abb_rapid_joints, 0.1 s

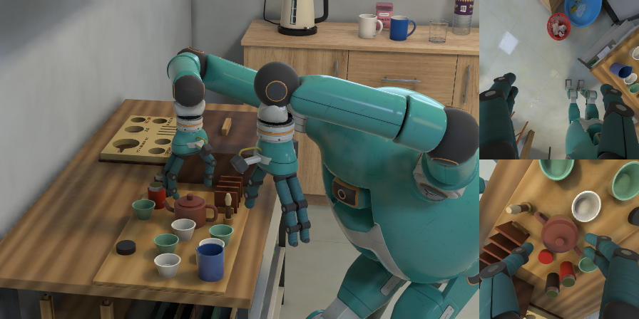R joints 122 85 -70 122 107 -94 60, 440 -224 104, 1 0 -100, 100 10 0, 80, tips 0 -50 146, 12 47 147, -12 47 147. L joints 159 73 -103 77 -60 105 -55, 547 275 273, 0 0 -100, 0 -100 0, 126, tips 0 75 145, 12 -74 147, -12 -74 147. Torso joints 311. Base. Camera 1206 1230 876, -48 -78 -39, -85 53 0
T_ROB_R: MoveAbsJ [121.7,84.8,-70.2,121.8,107.2,-93.8,60.5], vmax, fine, tool0;
T_ROB_R: g_MoveTo 79.6;
T_ROB_R: Set_thumb [0.0,-49.6,146.0];
T_ROB_R: Set_index [11.5,47.0,147.0];
T_ROB_R: Set_middle [-11.5,47.1,147.2];
T_ROB_L: MoveAbsJ [159.0,73.4,-103.2,77.0,-60.4,104.8,-55.1], vmax, fine, tool0;
T_ROB_L: g_MoveTo 126.1;
T_ROB_L: Set_thumb [0.0,75.1,145.4];
T_ROB_L: Set_index [11.5,-74.1,146.5];
T_ROB_L: Set_middle [-11.5,-74.1,146.5];
Set_torso [310.8];
Set_base [0.0,0.0,0.0];

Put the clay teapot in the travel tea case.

T_ROB_R: MoveAbsJ [120.5,84.6,-68.3,121.7,107.2,-94.6,44.4], vmax, fine, tool0;
T_ROB_R: g_MoveTo 96.9;
T_ROB_R: Set_thumb [0.0,-57.1,145.6];
T_ROB_R: Set_index [11.5,56.4,146.8];
T_ROB_R: Set_middle [-11.5,56.4,146.7];
Set_base [-0.1,0.0,0.0];
